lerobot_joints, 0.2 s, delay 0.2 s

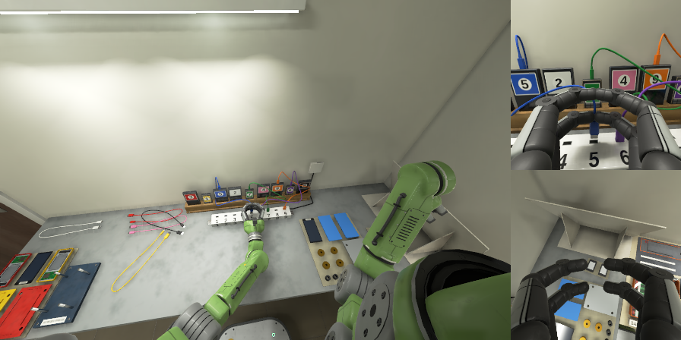R joints 45 -13 66 90 30 -134 158, 357 -589 330, 16 -62 -77, -97 -26 1, 20, tips 19 -18 131, 18 18 131, -18 18 130, -18 -18 131. L joints -43 -1 27 41 45 56 20, 597 -73 102, 99 -7 7, -6 -100 -5, 0, tips 19 4 131, 18 -4 131, -18 -9 131, -18 6 131. Torso joints 807. Base. Camera 114 -15 808, 71 -11 -69, -15 -99 0
{"right_j1.pos": 45.0, "right_j2.pos": -13.4, "right_j3.pos": 65.8, "right_j4.pos": 89.8, "right_j5.pos": 29.7, "right_j6.pos": -133.5, "right_j7.pos": 157.7, "right_grip.pos": 16, "right_thumb_x.pos": 18.5, "right_thumb_y.pos": -17.8, "right_thumb_z.pos": 130.6, "right_index_x.pos": 18.4, "right_index_y.pos": 18.2, "right_index_z.pos": 130.6, "right_middle_x.pos": -18.4, "right_middle_y.pos": 17.7, "right_middle_z.pos": 130.5, "right_ring_x.pos": -18.4, "right_ring_y.pos": -17.9, "right_ring_z.pos": 130.5, "left_j1.pos": -43.5, "left_j2.pos": -1.2, "left_j3.pos": 26.7, "left_j4.pos": 41.1, "left_j5.pos": 44.7, "left_j6.pos": 55.6, "left_j7.pos": 19.8, "left_grip.pos": 0, "left_thumb_x.pos": 18.9, "left_thumb_y.pos": 4.3, "left_thumb_z.pos": 130.7, "left_index_x.pos": 18.4, "left_index_y.pos": -4.4, "left_index_z.pos": 131.3, "left_middle_x.pos": -18.4, "left_middle_y.pos": -8.8, "left_middle_z.pos": 130.9, "left_ring_x.pos": -18.4, "left_ring_y.pos": 5.7, "left_ring_z.pos": 131.1, "t1.pos": 807.1, "forward.pos": 0.0, "left.pos": 0.0, "turn_left.pos": 0.0}

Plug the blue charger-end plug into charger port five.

{"right_j1.pos": 45.0, "right_j2.pos": -13.4, "right_j3.pos": 65.8, "right_j4.pos": 89.8, "right_j5.pos": 29.7, "right_j6.pos": -133.5, "right_j7.pos": 157.7, "right_grip.pos": 16, "right_thumb_x.pos": 19.0, "right_thumb_y.pos": -18.4, "right_thumb_z.pos": 130.6, "right_index_x.pos": 18.4, "right_index_y.pos": 18.7, "right_index_z.pos": 130.3, "right_middle_x.pos": -18.4, "right_middle_y.pos": 17.1, "right_middle_z.pos": 130.0, "right_ring_x.pos": -18.4, "right_ring_y.pos": -17.2, "right_ring_z.pos": 130.2, "left_j1.pos": -43.5, "left_j2.pos": -0.3, "left_j3.pos": 25.7, "left_j4.pos": 40.5, "left_j5.pos": 44.2, "left_j6.pos": 56.6, "left_j7.pos": 21.2, "left_grip.pos": 0, "left_thumb_x.pos": 18.7, "left_thumb_y.pos": -19.7, "left_thumb_z.pos": 107.8, "left_index_x.pos": 18.4, "left_index_y.pos": 30.6, "left_index_z.pos": 94.0, "left_middle_x.pos": -18.4, "left_middle_y.pos": 25.2, "left_middle_z.pos": 97.6, "left_ring_x.pos": -18.4, "left_ring_y.pos": -27.2, "left_ring_z.pos": 96.7, "t1.pos": 807.1, "forward.pos": 0.0, "left.pos": 0.1, "turn_left.pos": 0.0}
